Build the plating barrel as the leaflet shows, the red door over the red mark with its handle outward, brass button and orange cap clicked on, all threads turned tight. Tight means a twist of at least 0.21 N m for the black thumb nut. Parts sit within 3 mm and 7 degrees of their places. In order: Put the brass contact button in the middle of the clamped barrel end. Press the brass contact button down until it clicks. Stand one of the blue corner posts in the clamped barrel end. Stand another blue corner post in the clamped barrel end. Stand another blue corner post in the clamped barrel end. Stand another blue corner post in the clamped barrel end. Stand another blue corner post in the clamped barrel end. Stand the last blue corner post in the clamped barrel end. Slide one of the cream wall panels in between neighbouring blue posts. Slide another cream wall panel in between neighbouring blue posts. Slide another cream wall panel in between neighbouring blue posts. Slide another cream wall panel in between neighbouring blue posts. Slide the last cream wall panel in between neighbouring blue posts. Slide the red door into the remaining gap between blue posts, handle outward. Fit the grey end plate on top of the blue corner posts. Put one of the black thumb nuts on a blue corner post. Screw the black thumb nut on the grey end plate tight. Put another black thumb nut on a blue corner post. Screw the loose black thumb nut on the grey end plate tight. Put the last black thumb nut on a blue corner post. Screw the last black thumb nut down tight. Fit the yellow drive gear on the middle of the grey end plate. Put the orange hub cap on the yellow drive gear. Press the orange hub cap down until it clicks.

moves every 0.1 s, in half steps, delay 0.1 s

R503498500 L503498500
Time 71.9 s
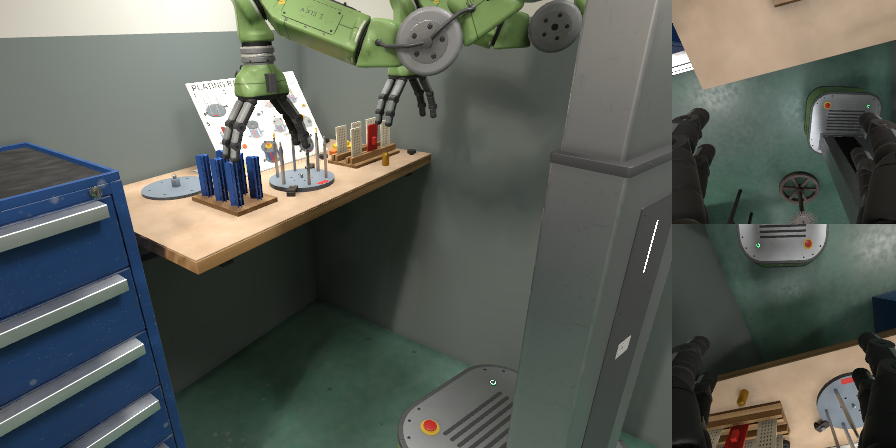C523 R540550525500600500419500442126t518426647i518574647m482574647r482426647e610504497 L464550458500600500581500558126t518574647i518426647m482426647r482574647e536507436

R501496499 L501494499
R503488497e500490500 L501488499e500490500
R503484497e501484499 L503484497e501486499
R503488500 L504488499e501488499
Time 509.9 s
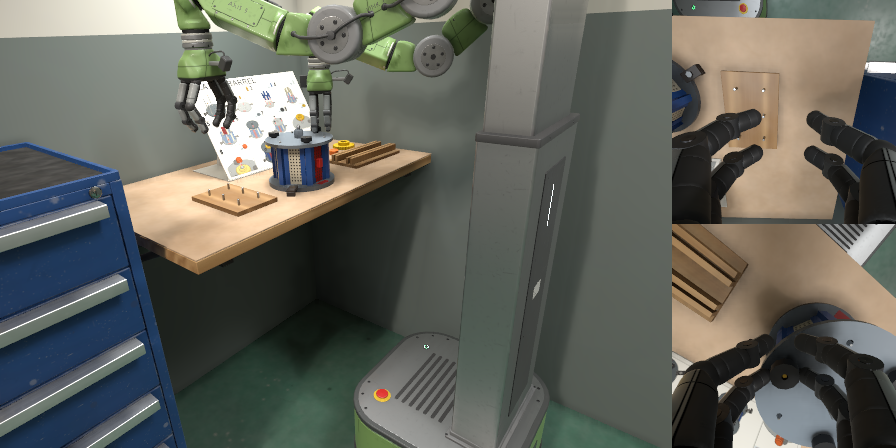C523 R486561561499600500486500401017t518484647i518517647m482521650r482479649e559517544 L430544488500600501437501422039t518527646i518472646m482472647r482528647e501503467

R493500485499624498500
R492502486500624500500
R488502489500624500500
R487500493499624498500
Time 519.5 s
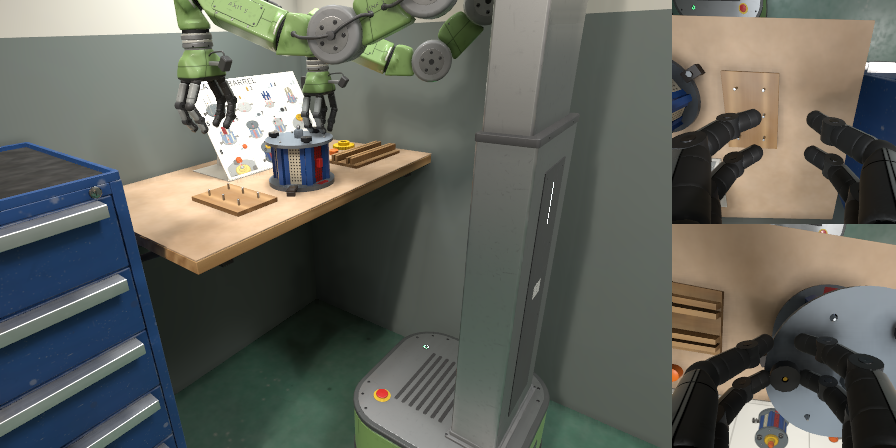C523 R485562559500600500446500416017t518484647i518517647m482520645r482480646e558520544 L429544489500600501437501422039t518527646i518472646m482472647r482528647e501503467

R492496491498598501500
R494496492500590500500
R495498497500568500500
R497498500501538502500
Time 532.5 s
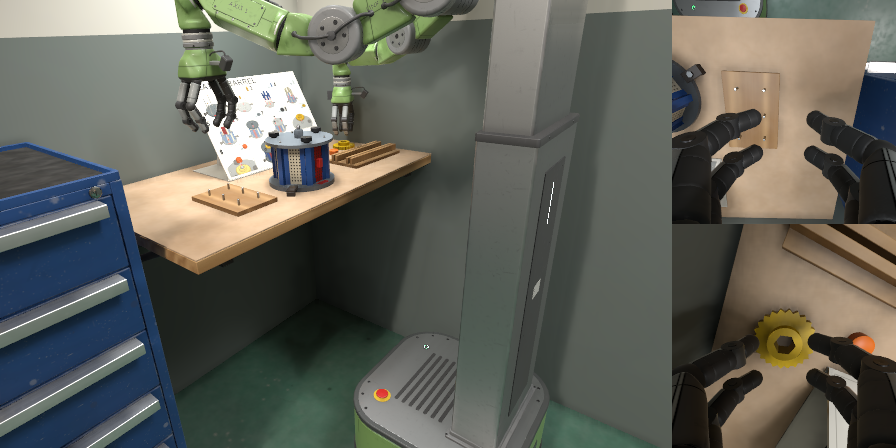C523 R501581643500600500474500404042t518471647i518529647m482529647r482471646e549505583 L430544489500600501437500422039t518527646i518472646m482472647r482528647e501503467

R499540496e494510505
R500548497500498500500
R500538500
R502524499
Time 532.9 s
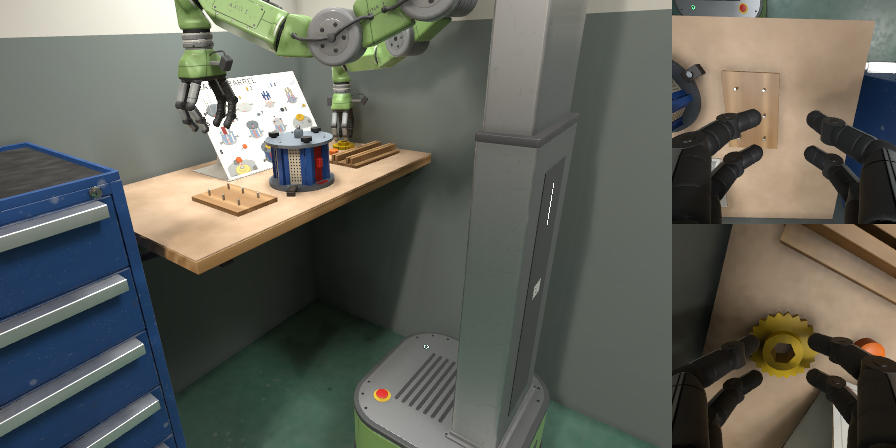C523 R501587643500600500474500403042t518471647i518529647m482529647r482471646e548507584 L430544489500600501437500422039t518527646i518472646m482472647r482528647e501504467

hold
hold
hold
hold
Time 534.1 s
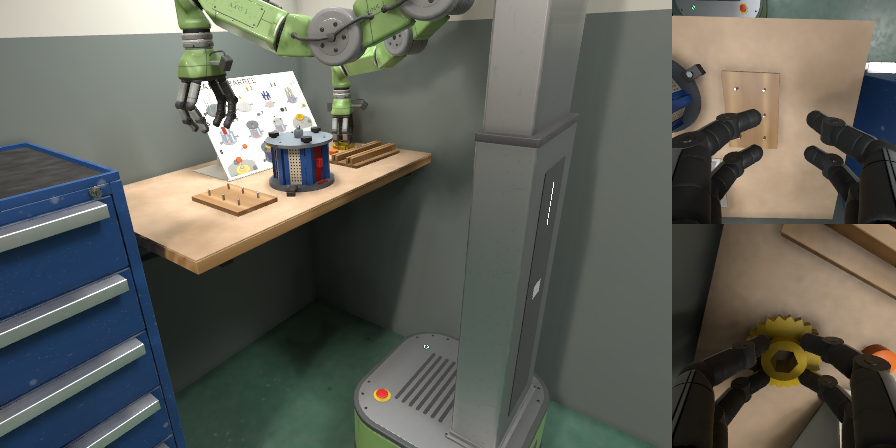C523 R501591643500600500474500403024t518481647i518522647m482520647r482479646e547506585 L430544489500600501437500422039t518527646i518472646m482472647r482528647e501504467

Ri500500499m500495500r500499500
Rt500505499i500496499m500496499r500504499
Rt500511497i500488496m500489496r500512496
Rt500513496i500485495m500487494r500516494
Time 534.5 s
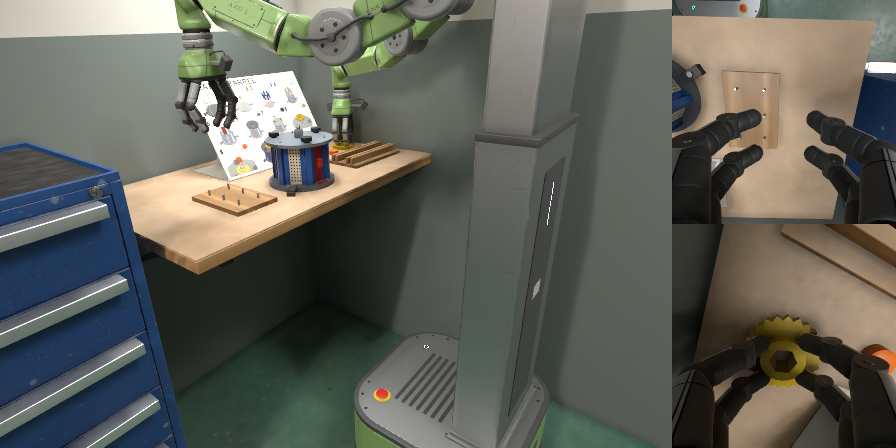C523 R501591643500600500474500403023t518481647i518520646m482518647r482479647e547506585 L430544489500600501437500422039t518527646i518472646m482472647r482528647e501504467

Ri500485495m500486494
R502492499i500485494r500514495
R502480496i500484494
R498452488
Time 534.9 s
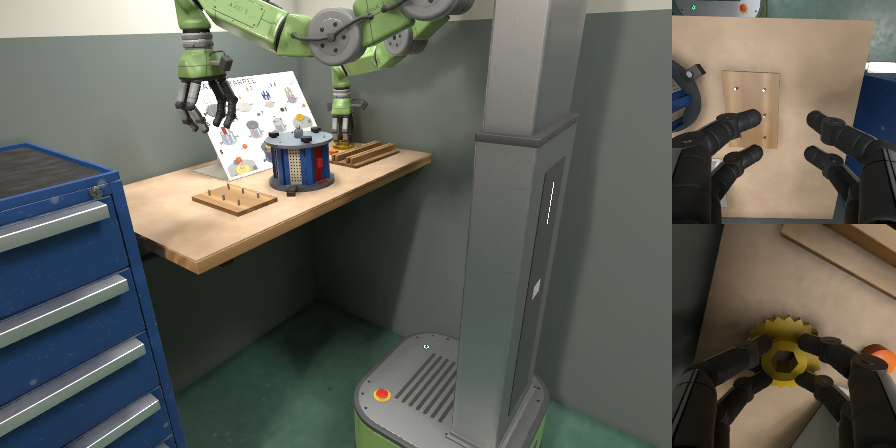C523 R501590643500600500474500403020t519483646i518519646m482517646r482481646e548506585 L430544489500600501437500422039t518527646i518472646m482472647r482528647e501504467

R493426475500498500500
R486406450500496500500t500511496i500483494m500485494r500515495
R480398427500494500500t500513495i500481493m500483493r500517494
R472396402500492500500t500514494i500480492m500481492r500519493
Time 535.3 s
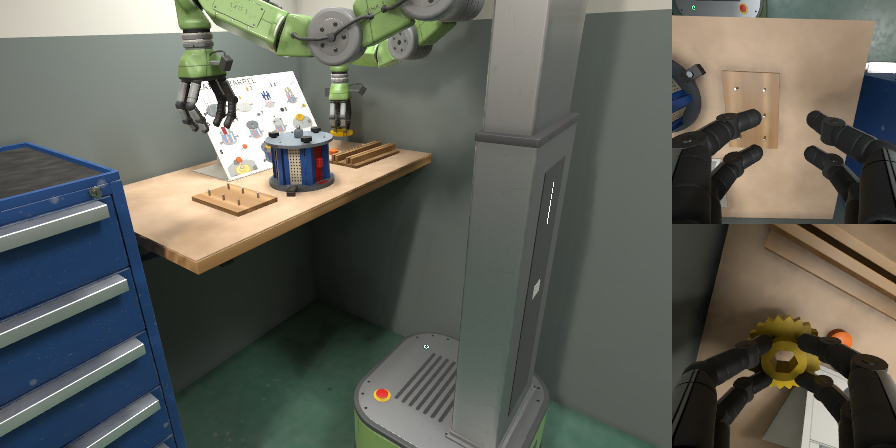C523 R499575636500600501476500403020t519483646i518519646m482517646r482481646e550509579 L430544489500600500437500422039t518527646i518472646m482472647r482528647e501504467

R465398387499490498500
R463406381499490498500
R462416382497490500500
R463438381497490500500
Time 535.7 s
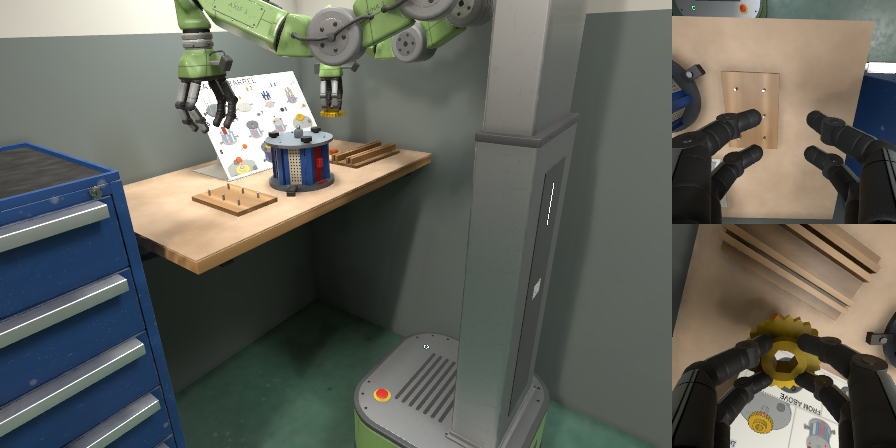C523 R492555614499600502483501402020t519484646i518519646m482517646r482481646e551510567 L430544489500600501437500422039t518527646i518472646m482472647r482528647e501504467

R463462381497490500500
R463484381499490498500
R463494381499490498500
R465498379497490500500e490496459
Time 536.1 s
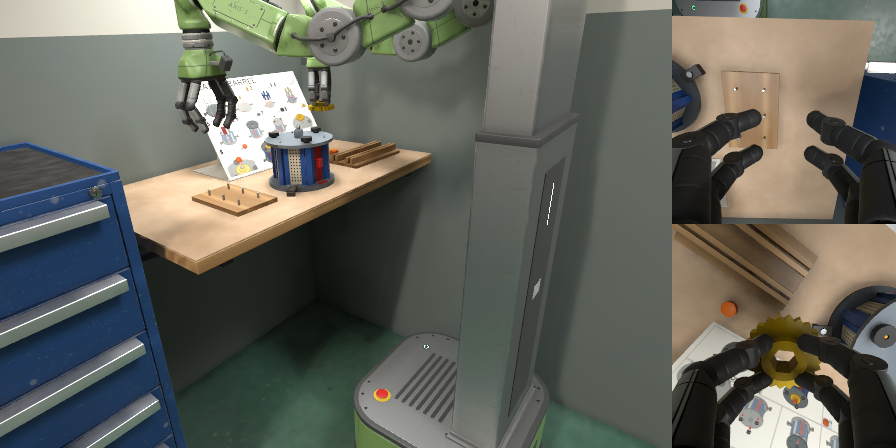C523 R484548589500600501490501401020t519484646i518519646m482517646r482481646e550509557 L430544489500600501437500422039t518527646i518472646m482472647r482528647e501504467

R465498382497490500500e490494462
R466500384497490500500e486498463
R467500385498490501500e481502464
R470498396498490501500e481500467
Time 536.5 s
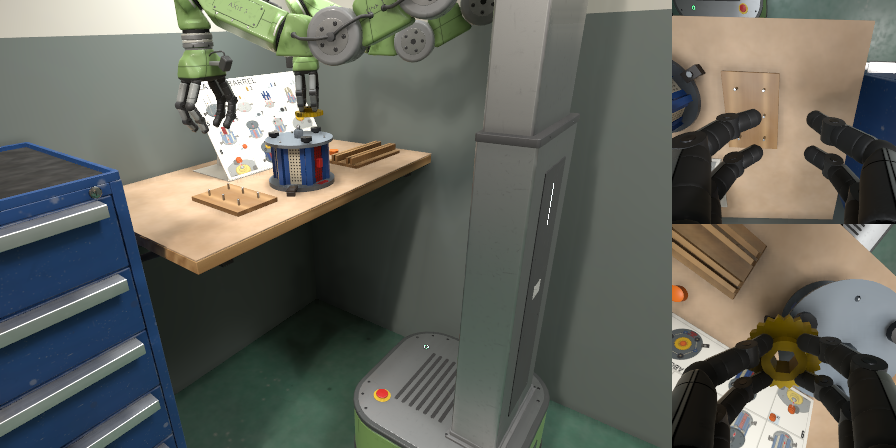C523 R476548565500600501497501400020t519484646i518519646m482517646r482481646e548508548 L430544489500600501437501422039t518527646i518472646m482472647r482528647e501503467

R474498410498492501500e482496471
R483500437498494501500
R490500462
R497500484
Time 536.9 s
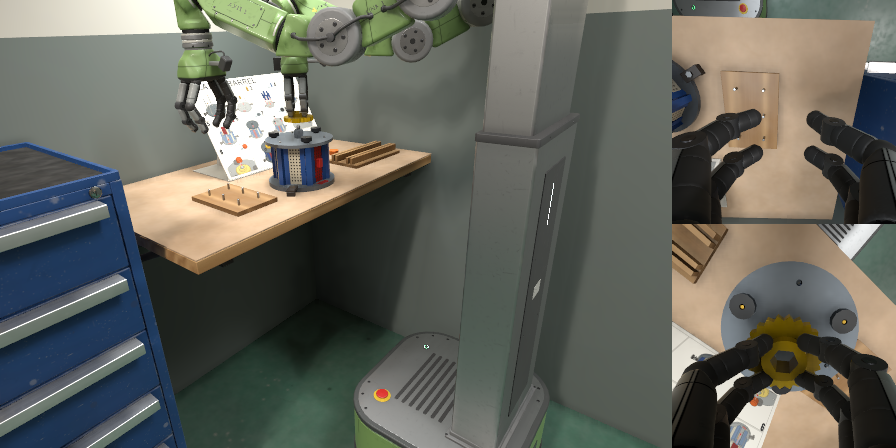C523 R471548548500600501502501400020t519484646i518519646m482517646r482481646e545508542 L430544488500600501437501422039t518527646i518472646m482472647r482528647e501504467

R502498496
R503498500
hold
R503500500
R503510503500502500500
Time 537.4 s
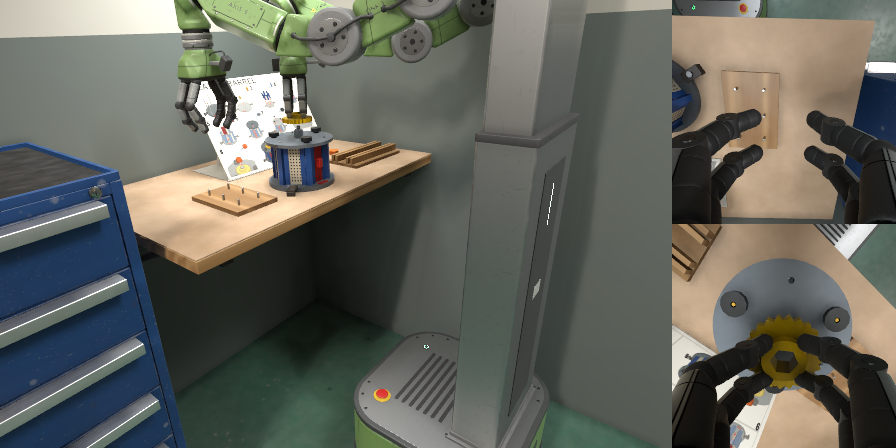C523 R470549547500600500502500400020t519484646i518519646m482517646r482481646e544508541 L430544489500600501437501422039t518527646i518472646m482472647r482528647e501504467

R504520505502506499500
R503522503
R503520500
R503516500
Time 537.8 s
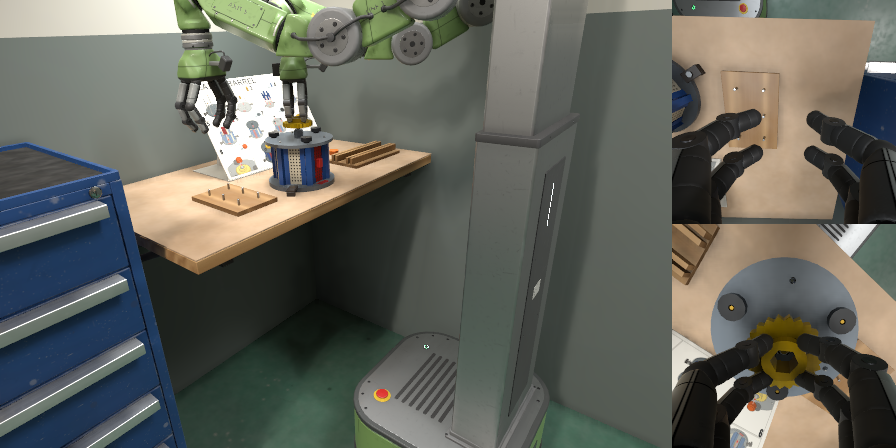C523 R470552547501600501499501400020t519484646i518519646m482517646r482481646e544510541 L430544488500600501437501422039t518527646i518472646m482472647r482528647e501504467

R503512500t499514494i501480492m501482493r501519493
R503512500
R503516500
R503522500
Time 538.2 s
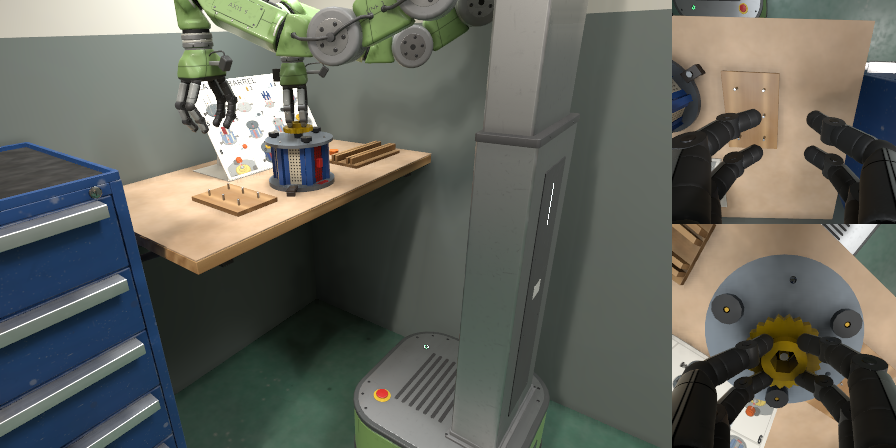C523 R471555547501600501499501400020t519484646i518519646m482517646r482482646e545511541 L430544488500600501437501422039t518527646i518472646m482472647r482528647e501504467

R503520500
R503514500
hold
hold
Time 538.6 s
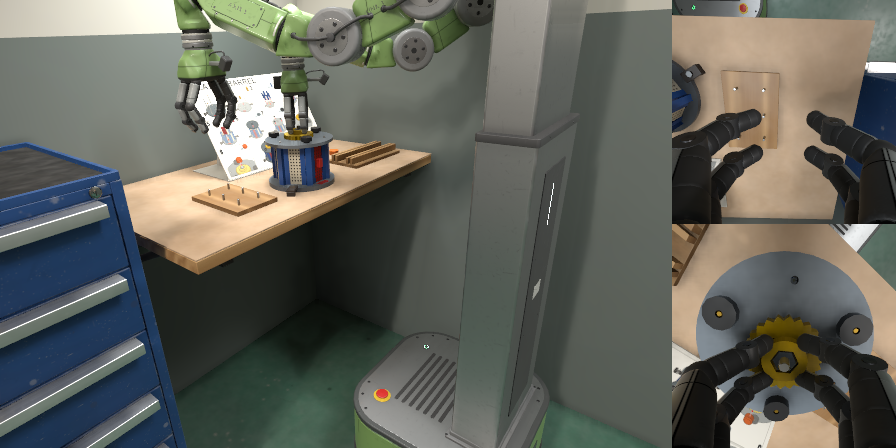C523 R471560547501600501499501400020t519484646i518519646m482517646r482482646e546513541 L430544489500600501437501422039t518527646i518472646m482472647r482528647e501504467

Rt500510496i501485495m501486495r501514495
Rt500504499i500495499m500495499r500505499
Rt500499500i500501500m500501500r500499500
Rt500499500i500501500m500501500r500499500
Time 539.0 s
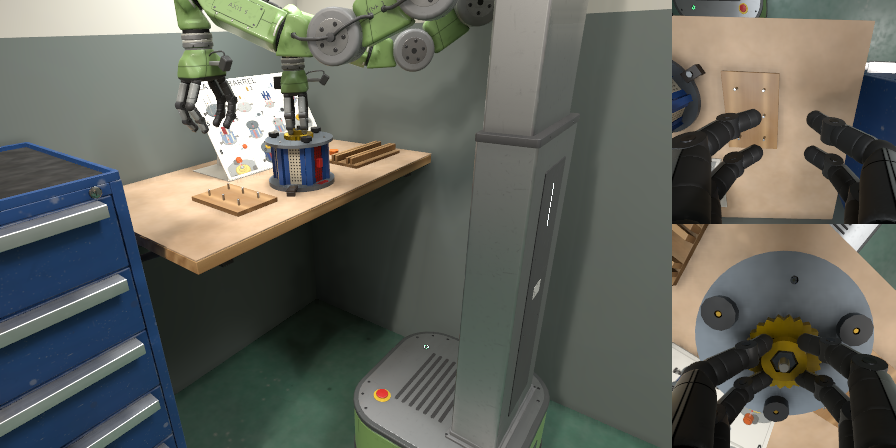C523 R471559547500600501499501400022t519483647i518520646m482518646r482480647e546513541 L430544488500600501437501422039t518527646i518472646m482472647r482528647e501504467

Rt500498500i500502500m500502500r500499500
Rt500498500i500502500m500502500r500498500
Rt500494500i500506500m500506500r500494500
Rt500490500i500510500m500511500r500489500
Ri500511500m500512500r500492500
Ri500510500m500511500
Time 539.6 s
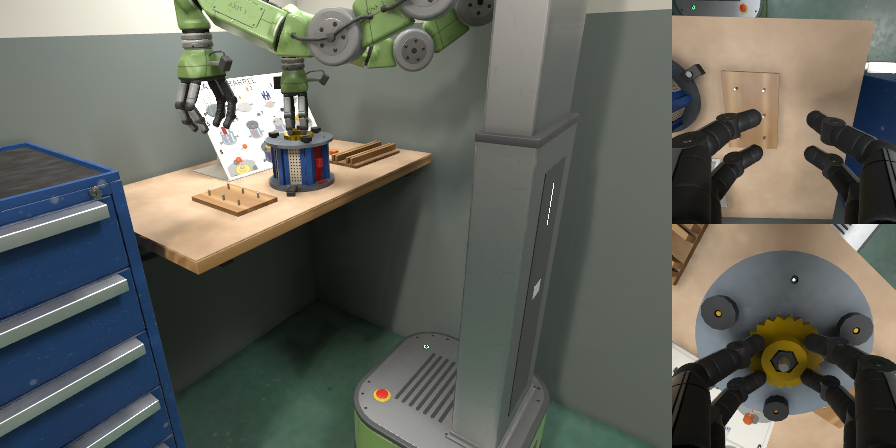C523 R470559547500600501499501400038t519474647i518527646m482525646r482473647e546513541 L430544488500600501437501422039t518527646i518472646m482472647r482528647e501504467

Ri500507500m500508500
Rr500501500
Ri500502500m500502500
hold
Ri500499500m500499500
Ri500498500m500498500
R503498500i500497500m500497500
R503492500i500497500m500496500
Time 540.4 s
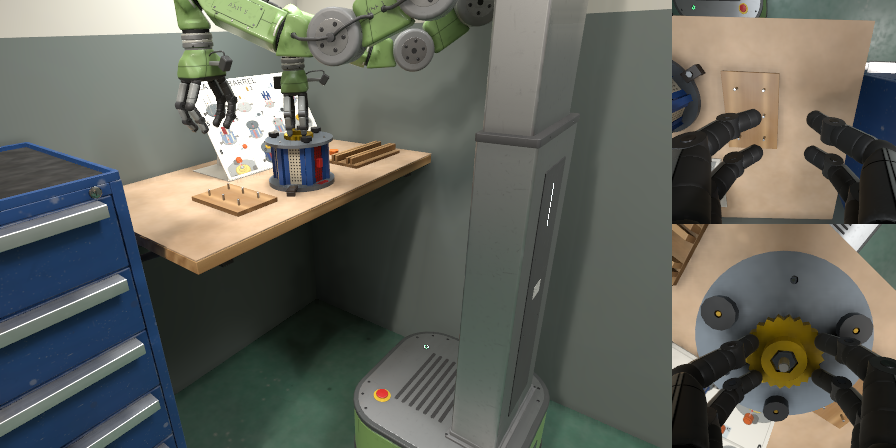C523 R471559547500600501499501400048t519471647i518535646m482533646r482471647e546513541 L430544488500600501437501422039t518527646i518472646m482472647r482528647e501504467

R504484502i500496500m500496500
R505468506500502500500i500496500
R507456515500506500500
R514462537500512500500
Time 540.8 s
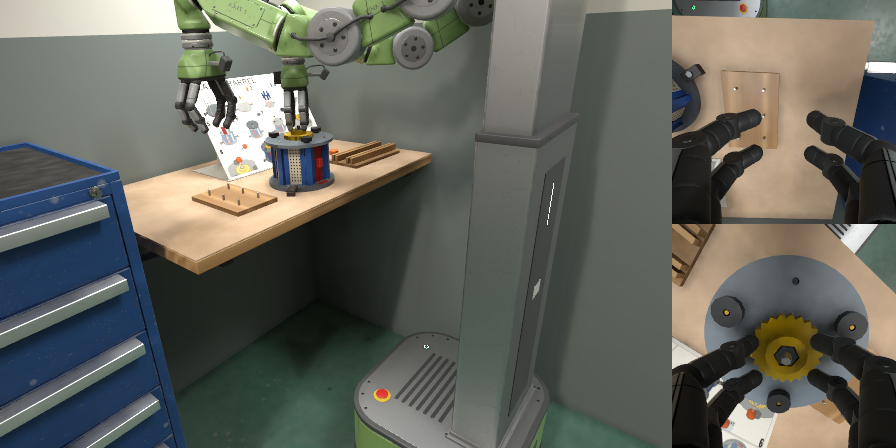C523 R471555548500600501499501400044t519471647i518530646m482530646r482471647e545512541 L430544488500600501437501422039t518527646i518472646m482472647r482528647e501504467

R524478562500518500500
R536492589500526500500
R541498608500534500500
R543504617500536500500
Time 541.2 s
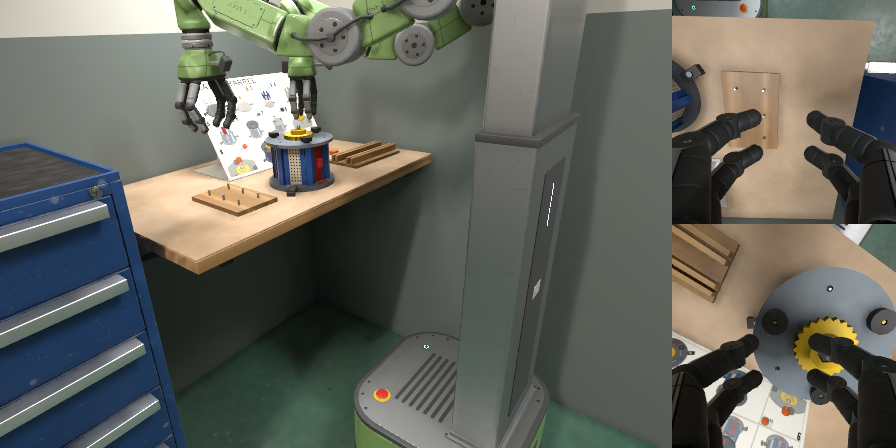C523 R476551563500600500483500401043t519471647i518529646m482529646r482471647e547511545 L430544488500600501437501422039t518527646i518472646m482472647r482528647e501504467

R544512619500538500500
R545536617500538500500
R544558619502536499500
R544580619502536499500
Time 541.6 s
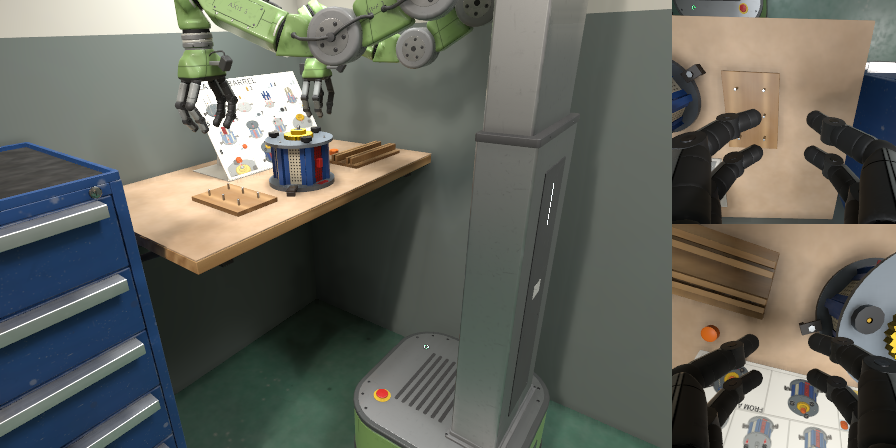C523 R485556587500600499458499409043t519471647i518529646m482529646r482471647e551513554 L430544489500600501437501422039t518527646i518472646m482472647r482528647e501504467

R543592617503536500500
R541594606501534502500
R534586591501530502500
R524564565504520502500
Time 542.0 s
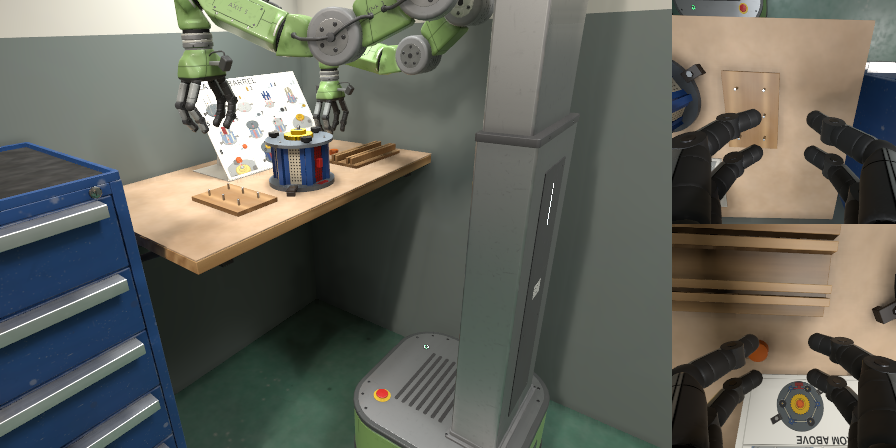C523 R493575610501600499437499423043t519471647i518529646m482529646r482471647e553517562 L430544489500600501437501422039t518527646i518472646m482472647r482528647e501504467

R516542539504512502500
R507520515
hold
hold
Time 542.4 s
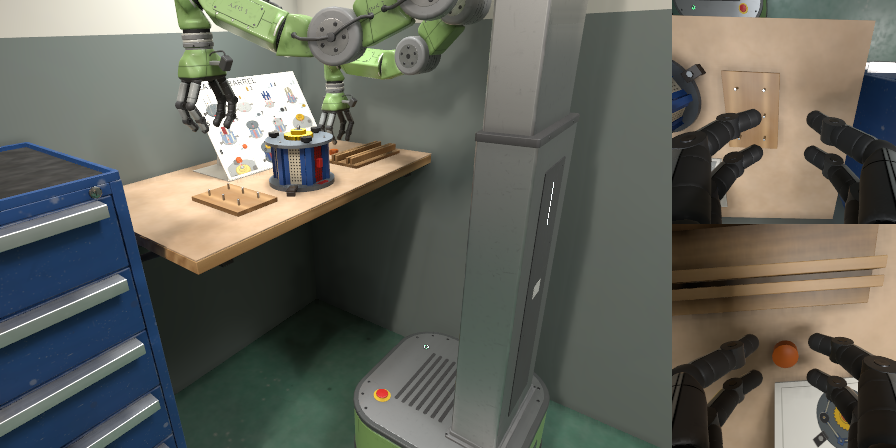C523 R496583618500600500431500428043t519471647i518529646m482529646r482471647e553518567 L430544489500600501437500422039t518527646i518472646m482472647r482528647e501504467

hold
R502512499500502500500
R500528497
R502536496
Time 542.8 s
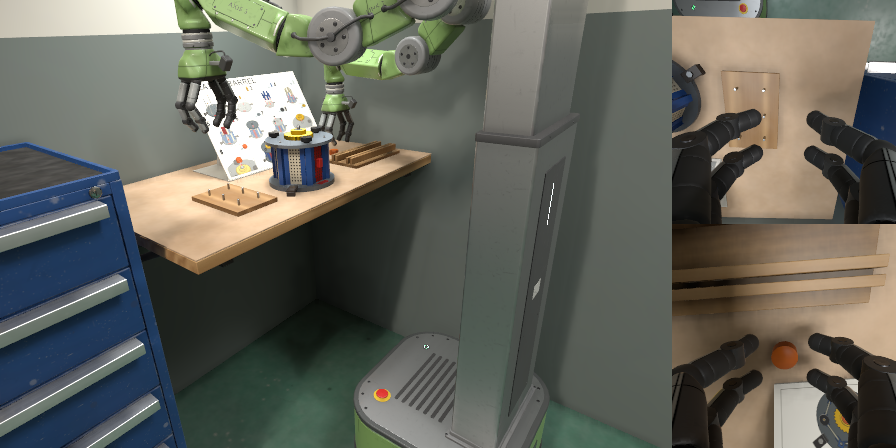C523 R495585618500600500430500429043t519471647i518529646m482529646r482471647e553518566 L430544489500600501437501422039t518527646i518472646m482472647r482528647e501504467

R500534497
R502530499
R502524499
R503512500
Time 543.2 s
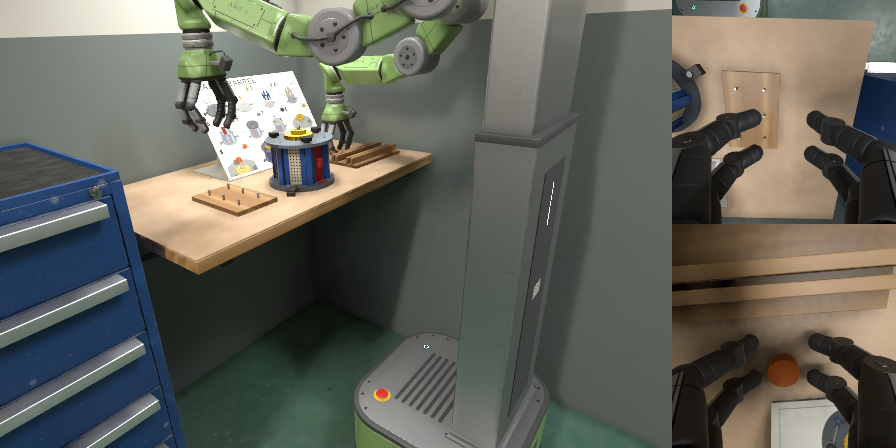C523 R495592617500600500430500429043t519471647i518529646m482529646r482471647e553518567 L430544489500600501437500422039t518527646i518472646m482472647r482528647e501504467

R502504499
hold
hold
Rm500495501r500505500
Rm500496501r500504501
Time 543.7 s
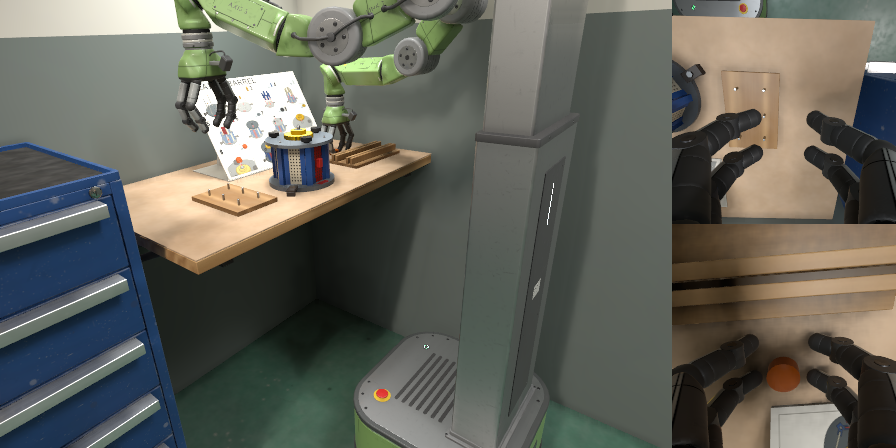C523 R495593618500600500430500429043t519471647i518529646m482529646r482471647e552518567 L430544489500600501437500422039t518527646i518472646m482472647r482528647e501504467

Rm500496501r500504501
Rm500495501r500505501
Rm500494500r500506500
Rm500494500r500506500
